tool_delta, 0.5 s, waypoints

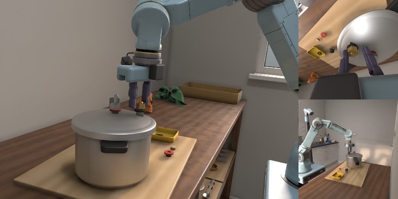R -3 142 639, -1 100 0, -66 0 -75, 32. Camera 335, 2 21 98, 100 -8 0

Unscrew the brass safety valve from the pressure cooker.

R506496500500500543500
